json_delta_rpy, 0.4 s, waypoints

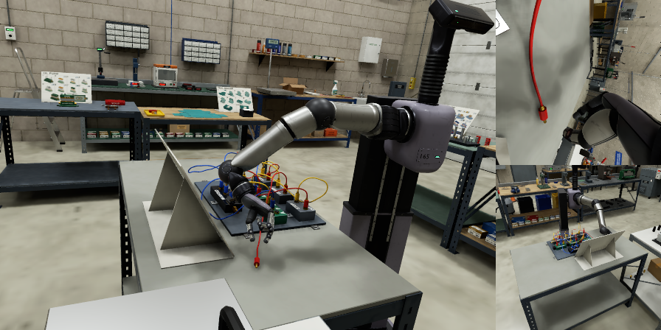R 328 -578 72, 69 -13 -71, 19 98 0, 12, tips 12 22 104, 13 56 105, 5 37 62, -8 34 55. Base. Camera 1104 -745 503, -95 15 -29, 13 99 8

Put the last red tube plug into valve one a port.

{"arm": {"position": {"x": 0.3, "y": -1.1, "z": -61.5}, "rotation": {"roll": 0.1, "pitch": 0.0, "yaw": -0.5}, "thumb": {"thumb_x": 0.0, "thumb_y": -0.3, "thumb_z": -0.2}, "index": {"index_x": -0.1, "index_y": -0.3, "index_z": 0.0}, "middle": {"middle_x": -0.1, "middle_y": 0.3, "middle_z": -0.6}, "ring": {"ring_x": 0.0, "ring_y": 0.0, "ring_z": 0.1}}, "base": {"forward": -0.1, "left": 0.0, "turn_left": 0.0}}
